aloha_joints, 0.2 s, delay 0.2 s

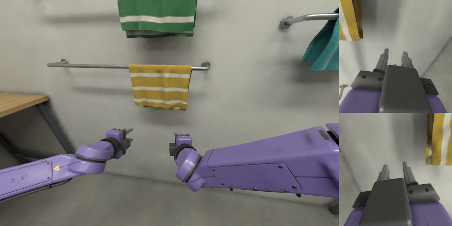R joints 166 8 42 131 -111 -52 60, 505 -33 731, 92 13 -38, 39 -5 92, 39. L joints 120 69 74 138 -117 -74 7, 530 181 733, 91 -13 -39, -39 6 -92, 39. Torso joints 331. Base. Head 0 30. Camera 141 0 1072, 87 0 -50, 0 -100 0
[2.102, 1.202, 1.286, 2.410, -2.040, -1.285, 0.126, 0.41, 2.906, 0.144, 0.736, 2.291, -1.929, -0.911, 1.055, 0.42, 0.331, 0.000, 0.000, 0.000, 0.000, 0.524]

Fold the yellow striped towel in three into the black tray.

[2.202, 1.163, 1.120, 2.418, -2.260, -1.220, 0.264, 0.41, 2.848, 0.173, 0.734, 2.318, -2.048, -1.077, 1.174, 0.42, 0.332, 0.000, 0.000, 0.000, 0.001, 0.525]
